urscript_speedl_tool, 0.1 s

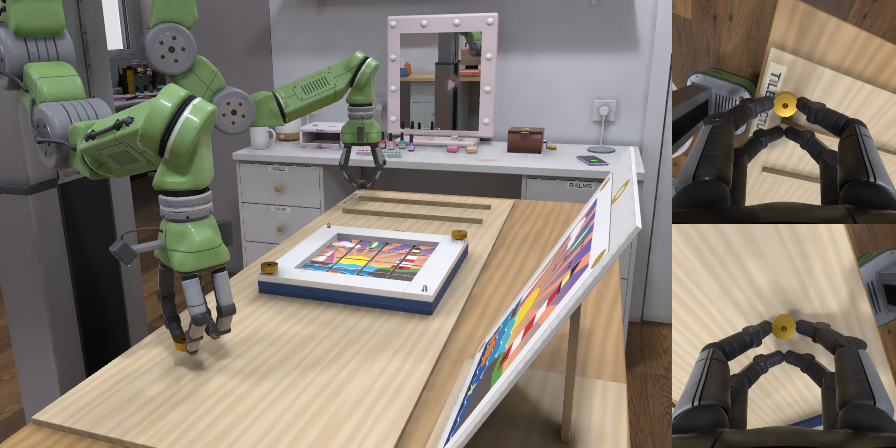R -176 354 730, 0 100 -1, -60 1 80, 22, tips 19 -19 146, 18 19 146, -18 6 142, -18 -7 142. L 51 354 1511, 0 100 0, 100 0 -7, 20, tips 18 19 146, 18 -17 146, -18 -7 143, -18 8 143. Base. Camera 400, -1 29 96, 100 3 0

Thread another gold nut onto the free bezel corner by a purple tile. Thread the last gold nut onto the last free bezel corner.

speedl(in_tool([-0.111, -0.041, -0.069, -0.07, -0.05, -1.32]), a=5) # right
rq_move(241) # right
set_thumb([0.000, 0.000, 0.000]) # right
set_index([0.000, 0.000, 0.000]) # right
set_middle([0.000, 0.000, 0.000]) # right
set_ring([0.000, 0.000, 0.000]) # right
speedl(in_tool([-0.088, 0.032, -0.075, -0.01, 0.02, -1.40]), a=5) # left
rq_move(244) # left
set_thumb([0.000, 0.000, 0.000]) # left
set_index([0.000, 0.020, -0.011]) # left
set_middle([0.000, 0.000, 0.000]) # left
set_ring([0.000, -0.017, -0.012]) # left
set_base([0.000, 0.000, 0.00])
